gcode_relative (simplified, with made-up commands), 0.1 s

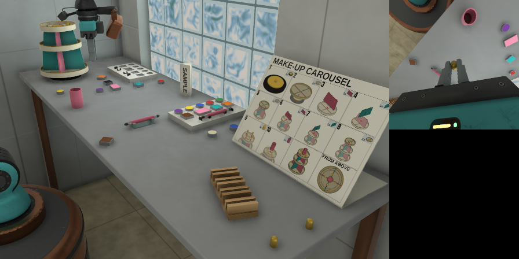R 407 -146 207, 0 -1 -100, 76 65 -1, 14. Base. Camera -443 -1094 516, 76 48 -43, 54 -84 0

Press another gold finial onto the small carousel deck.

G91 G1 X11.5 Y25.8 Z5.2 A0.0 B0.0 C0.0 S0.4
